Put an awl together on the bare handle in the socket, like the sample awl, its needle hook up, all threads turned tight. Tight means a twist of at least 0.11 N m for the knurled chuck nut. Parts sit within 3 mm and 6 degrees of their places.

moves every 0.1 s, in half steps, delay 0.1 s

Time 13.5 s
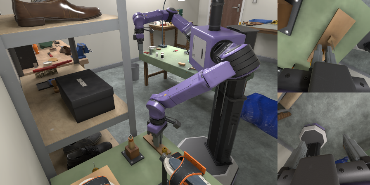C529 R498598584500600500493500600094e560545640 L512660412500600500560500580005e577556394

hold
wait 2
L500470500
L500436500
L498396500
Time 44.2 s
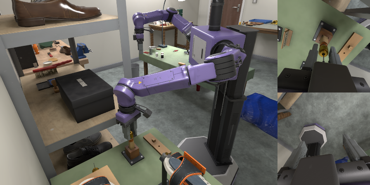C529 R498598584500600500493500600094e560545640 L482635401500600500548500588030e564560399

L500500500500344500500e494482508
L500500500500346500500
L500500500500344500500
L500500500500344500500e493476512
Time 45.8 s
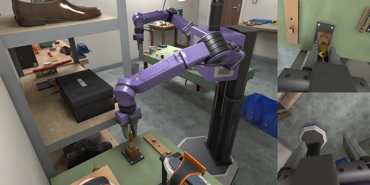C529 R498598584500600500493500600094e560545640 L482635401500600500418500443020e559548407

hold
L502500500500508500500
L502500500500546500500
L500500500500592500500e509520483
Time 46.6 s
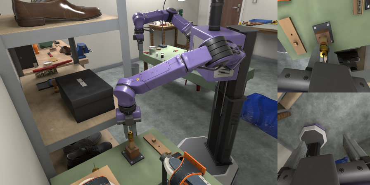C529 R498598584500600500493500600094e560545640 L482635401500600500400500507020e562552404

L502500500500656500500
L500500500500656500500e507530484
L500500500500656500500
L500500500498656500500
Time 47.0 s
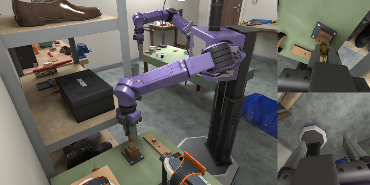C529 R498598584500600500493500600094e560546640 L482635401500600500430500571020e563555401

L500500500500656500500e503526490
L500500500498656500500
L500500500500656500500
L502500500500656500500e504522492
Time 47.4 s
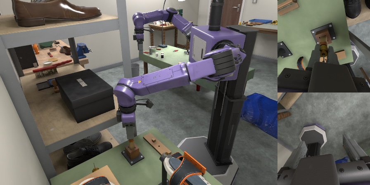C529 R498599584500600500493500600094e560545640 L482635401500600500517500599020e564560399

L500500498498656500500
L502500498498656500500
L500500498498654500500e504520494
L500500500500656500500
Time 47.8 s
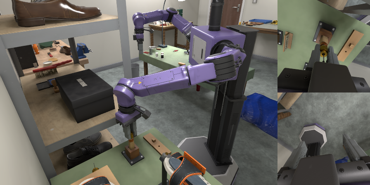C529 R498598584500600500493500600094e560545640 L482635401500600500584500554020e565563398

L500500500500656500500
L500500500500656500500e506524494
L500500500500656500500
L502500500500656500500
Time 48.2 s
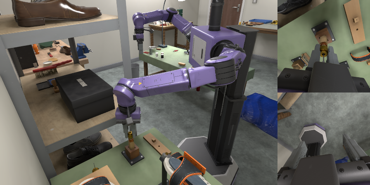C529 R498598584500600500493500600094e560545640 L482635401500600500596500473020e565566397

L502500500500656500500
L502500500500656500500
L500500500500656500500
L500500500500648500500e500516498
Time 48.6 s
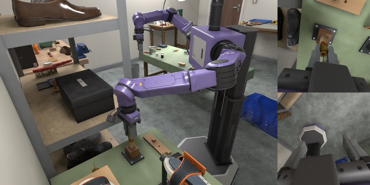C529 R498599584500600500493500600094e560545640 L482635401500600500545500410020e565568397

L500500500500608500500
L502500500500564500500
hold
hold
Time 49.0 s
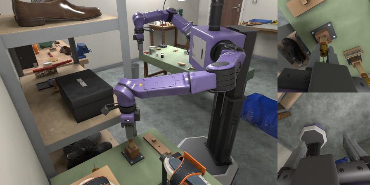C529 R498599584500600500493500600094e560545640 L482635401500600500490500401020e566570397

hold
L500500500
L500500500500500498510
hold
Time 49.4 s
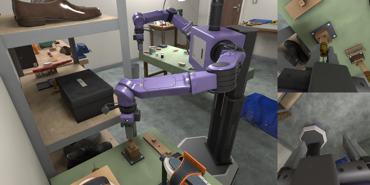C529 R498598584500600500493500600094e560545640 L482635401500600500487500401020e566570397

L500500500500492500500
L500500500500454500500
L500500500500408500500
L500498500500372500500e498488502
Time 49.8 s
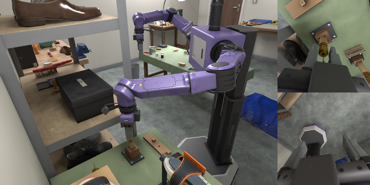C529 R498599584500600500493500600094e560545640 L482635401500600500493500400030e566570397

L500498500500354500500
L500498500500348500500
L500500500500344500500e498488502
L500500500500344500500
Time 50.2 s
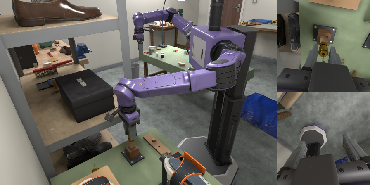C529 R498599584500600500493500600094e560545640 L482635401500600500568500427030e565567397

L500500500500344500500
L500500500500344500500
L500498500500344500500e496484504
L500498500500344500500
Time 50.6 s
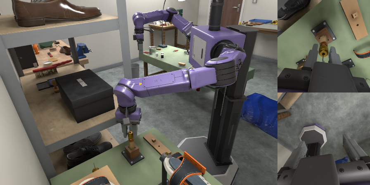C529 R498598584500600500493500600094e560545640 L482635401500600500600500491030e565565398

L502500500500344500500
L502500500500344500500e496480506
L502500500500344500500
L500500502500344500500e494486506
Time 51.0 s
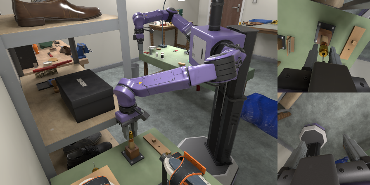C529 R498599584500600500493500600094e560545640 L482635401500600500566501575030e564561399

L500498500500344500500
L500500500502344500500
L500500500502344500500
L500500500500344500500e493476512
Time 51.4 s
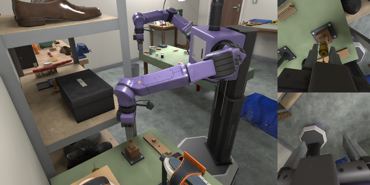C529 R498598584500600500493500600094e560545640 L482635401500600500498500600030e564559400

L500498500500344500500
L500498500500344500500
L500500500500344500500e491476515
L500500500500344500500
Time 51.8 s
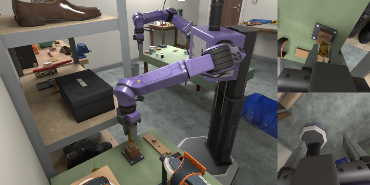C529 R498599584500600500493500600094e560545640 L482635401500600500418500557030e562554402

L500500500500344500500
L500498500500346500500e489470521
L500498500500352500500
L500498500500392500500
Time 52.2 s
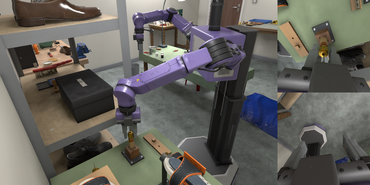C529 R498598584500600500493500600094e560545640 L482635401500600500401500488030e561551405

L500498500500436500500
hold
L500500498500492500469
hold
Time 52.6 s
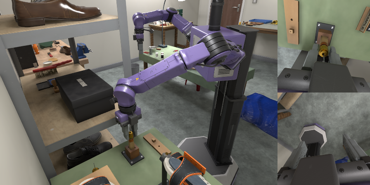C529 R498599584500600500493500600094e560545640 L482635401500600500418500443030e559548407

hold
hold
L500500500500508500500
L500500500500546500500
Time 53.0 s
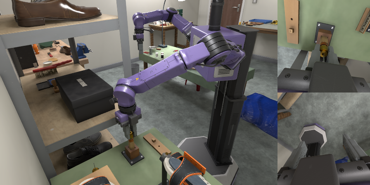C529 R498598584500600500493500600094e560545640 L482635401500600500418500443020e559548407

L500500500500592500500e511520483
L500500500500628500500
L502500500500646500500
L502500500500652500500e515534475
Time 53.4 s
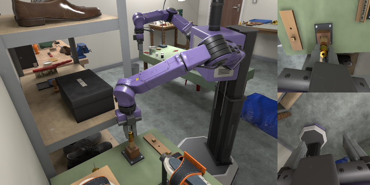C529 R498599584500600500493500600094e560545640 L482635401501600500401500486020e561551405

L502500500500656500500
L500500500500656500500
L500500500502656500500
L500500500500656500500e507528486
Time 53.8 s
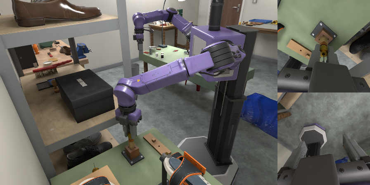C529 R498598584500600500493500600094e560545640 L482635401500600500423500564020e563556401

L500500500500656500500
L502500500500656500500
L502500500500656500500e505524490
L502500500500656500500
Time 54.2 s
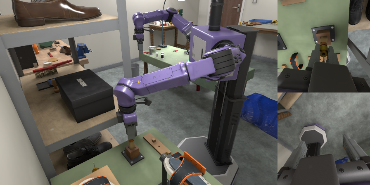C529 R498598584500600500493500600094e560545640 L482635401500600500496500600020e564559399

L502500500500656500500
L500500500498656498500e502524494
L500500500498656498500
L500500500498656500500
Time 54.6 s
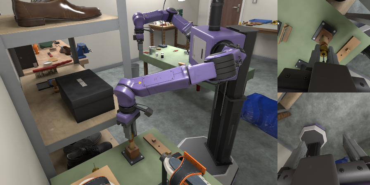C529 R498598584500600500493500600094e560545640 L482635401500600500572500570020e564563398

L502500498500656500500
L502500498500656500500
L502500498500656500500e502518496
L500500500498656500500
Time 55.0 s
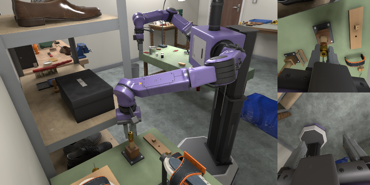C529 R498599584500600500493500600094e560545640 L482635401500600501600500494020e565565398

L500500500498656500500
L500500500498656500500e504522496
L500500498500656500500
L500500498500654500500
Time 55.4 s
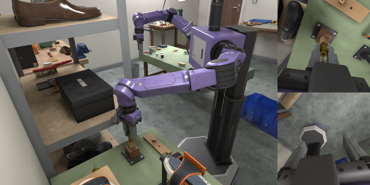C529 R498598584500600500493500600094e560545640 L482635401500600500562500421020e565568397

L500500498500648500500
L500500500500608500500
L500500500498564500500
hold
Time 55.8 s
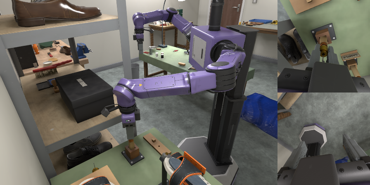C529 R498599584500600500493500600094e560545640 L482635401500600500494500400020e565570397

hold
hold
hold
L500500498500500502510
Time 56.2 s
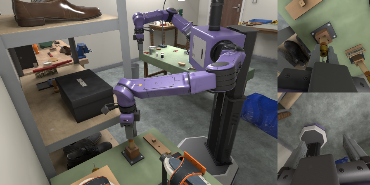C529 R498598584500600500493500600094e560545640 L482635401500600500487500401020e565570397

L500500498500492500500
L500500500500454500500
L502500500500410500500
L500500502500372500500e502494500
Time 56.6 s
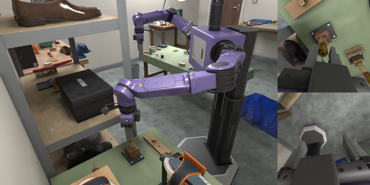C529 R498598584500600500493500600094e560545640 L482635401500600500498500400030e565569397

L502500500500354500500
L500500500500346500500
L500500500500344500500
L500500500500344500500
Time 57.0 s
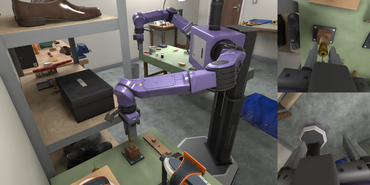C529 R498598584500600500493500600094e560545640 L482635401500600500568500427030e565567397

L500498500500344500500e496484504
L500498500500344500500
L500498500500344500500
L500500500500344500500e496486504
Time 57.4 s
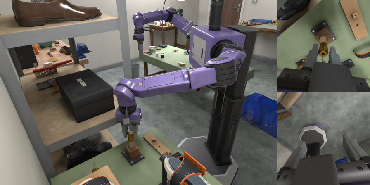C529 R498599584500600500493500600094e560545640 L482635401500600500600500502030e565565398

L500500500500344500500
L500500500500344500500
L500500500500344500500
L500498500500346500500e494484506
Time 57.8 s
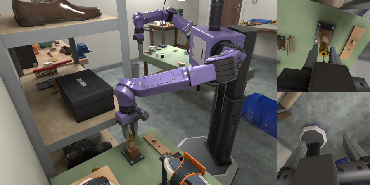C529 R498598584500600500493500600094e560545640 L482635401500600500566500576030e564562399

L500500500500344500500
L502500500500344500500
L502500500500344500500
L500500500500344500500e491476513
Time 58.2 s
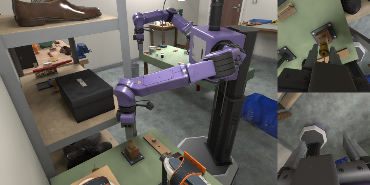C529 R498599584500600500493500600094e560545640 L482635401500600500488500599030e563558400

L500498500502344500500
L500498500500344500500
L500500500500344500500e493474514
L500500500500344500500
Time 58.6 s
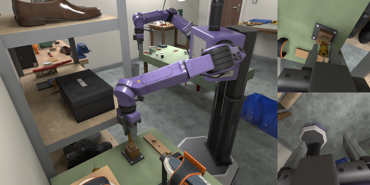C529 R498599584500600500493500600094e560545640 L482635401500600500424500566030e562555402

L500500500500344500500
L500498500500346500500e491474519
L500498500500352500500
L500498500500392500500
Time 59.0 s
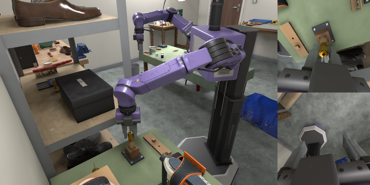C529 R498599584500600500493500600094e560545640 L482635401500600500403500478030e560550405

L500500500500436500500
hold
L502500500500492500470
hold
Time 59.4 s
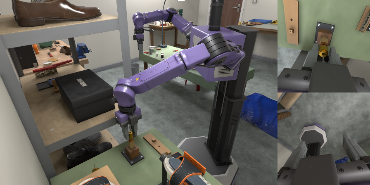C529 R498598584500600500493500600094e560545640 L482635401500600500418500443029e560548407

hold
hold
L500500500500508500500
L500500500500544500500
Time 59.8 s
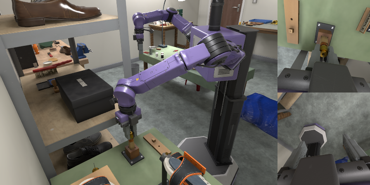C529 R498598584500600500493500600094e560545640 L482635401500600500418500443020e560548407

L500500500500588500500e509518485
L500500500500624500500
L500500500500640500500e515530477
L500500500500646500500
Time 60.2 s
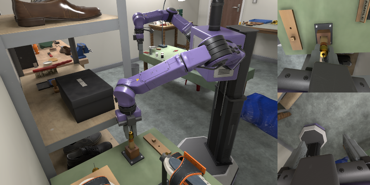C529 R498598584500600500493500600094e560545640 L482635401500600500401500485020e561551404

L500500500500648500500
L500500500500650500500e511532481
L500500500500650500500
L502500498500650500500
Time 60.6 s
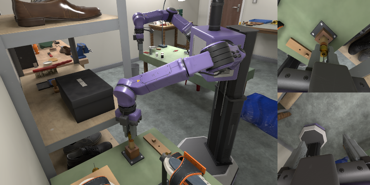C529 R498599584500600500493500600094e560545640 L482635401500600500420500560020e562556401

L502500498500648500500
L502500500500648500500
L500500500500650500500e505526490
L500500500500650500500
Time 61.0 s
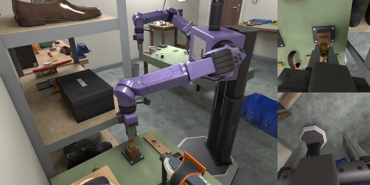C529 R498598584500600500493500600094e560545640 L482635401500600500487500599020e564559400

L500500500500650500500
L500500500500650500500
L500500500500650500500
L500500500500650500500e506520494
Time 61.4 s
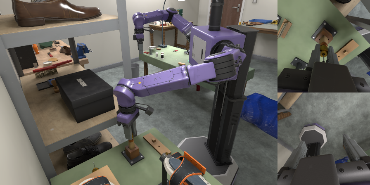C529 R498598584500600500493500600094e560545640 L482636401500600500563500578020e564562399

L500500500500648500500
L502500500500650500500
L502500500500650500500
L502500500500650500500e506522494
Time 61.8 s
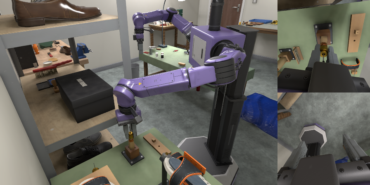C529 R498598584500600500493500600094e560545640 L482636401500600500600500509020e565565398

L502500500498642500500
L500500500500604500500
L500500500500562500500
hold
